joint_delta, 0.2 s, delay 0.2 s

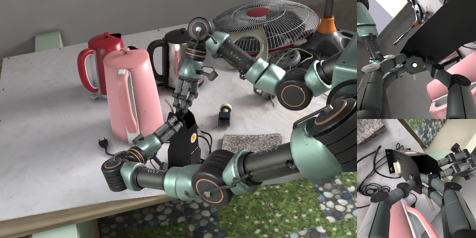R joints 42 -9 79 -157 113 108, 604 -59 206, 5 47 -88, 1 88 48, 1, tips 0 -9 143, 12 9 144, -12 9 144. L joints 47 0 29 -91 95 33, 606 9 184, -8 -100 0, 68 -5 -73, 32, tips 0 24 145, 12 -26 147, -12 -24 147. Torso joints 641. Camera -48 902 1004, 47 -66 -58, -85 -52 -9

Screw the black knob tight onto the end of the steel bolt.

R498503499510495502499t500510497i500480488m500481488 L500500501500500499518t500510501i500493500m500490500
